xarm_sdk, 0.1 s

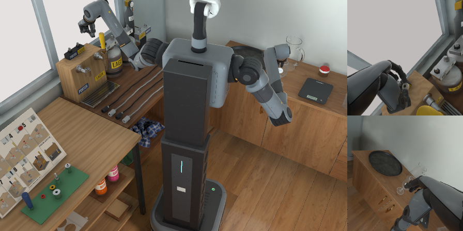R 513 -324 211, 0 0 -100, 100 0 0, 96, tips 17 -13 122, 29 106 123, 6 107 125, -18 107 121. L 306 700 359, 0 -1 -100, -46 -89 1, 5, tips 17 -30 107, 25 -59 109, 6 -45 65, -13 -42 58. Base. Camera -1212 -326 1395, 69 24 -68, 32 -95 -1
right.set_servo_cartesian([513.2, -324.2, 210.8, -179.9, 0.0, 90.0])
right.set_gripper_position(850)
right.move_thumb(16.8, -12.7, 121.9)
right.move_index(29.1, 106.0, 123.5)
right.move_middle(5.6, 107.0, 124.6)
right.move_ring(-18.0, 106.8, 121.1)
left.set_servo_cartesian([305.9, 700.4, 358.7, 179.6, -0.1, -27.6])
left.set_gripper_position(48)
left.move_thumb(16.6, -30.0, 107.0)
left.move_index(25.0, -59.0, 108.9)
left.move_middle(5.6, -44.8, 64.7)
left.move_ring(-13.4, -42.0, 58.4)
base.move(0.0, 0.0, 0.0)

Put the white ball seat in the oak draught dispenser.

right.set_servo_cartesian([511.9, -324.2, 211.5, -180.0, 0.0, 90.0])
left.set_servo_cartesian([304.0, 700.4, 359.1, 179.7, -0.2, -27.6])
left.set_gripper_position(0)
left.move_thumb(18.0, -32.3, 105.9)
left.move_index(25.1, -55.4, 107.3)
left.move_middle(5.6, -44.8, 64.6)
left.move_ring(-13.2, -41.2, 59.1)
base.move(-24.0, 0.0, 0.0)
